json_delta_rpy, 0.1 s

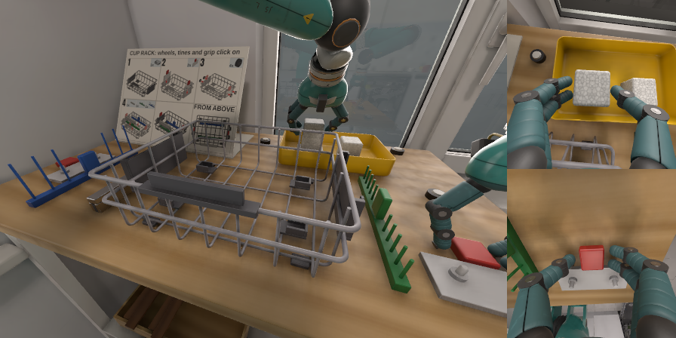R 435 -212 18, -12 0 -99, -4 -100 0, 49, tips 0 -33 145, 12 34 146, -12 32 147. L 667 11 89, 58 2 -82, 5 -100 1, 56, tips 0 37 145, 12 -36 146, -12 -36 146. Base. Head 16 30. Camera 194 26 232, 83 24 -50, 28 -96 0

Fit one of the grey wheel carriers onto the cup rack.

{"right": {"middle": {"middle_x": 0.0, "middle_y": 1.3, "middle_z": 0.1}}, "left": {"position": {"x": -0.8, "y": 1.0, "z": 10.4}, "grip": 0.52}}
